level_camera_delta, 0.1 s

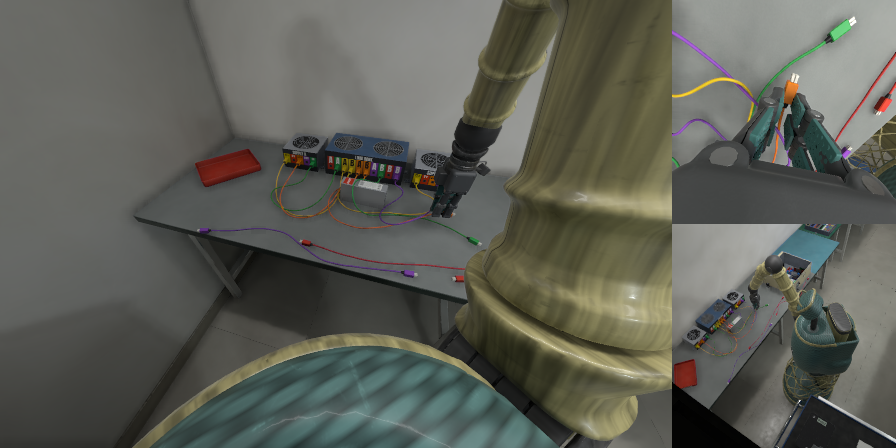R 307 445 482, 0 100 -1, -10 -1 -99, 12. Base. Head -27 46. Camera 527, 0 72 69, 100 0 0

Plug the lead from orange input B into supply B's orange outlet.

R504497523501470500488 B500500500 E501500
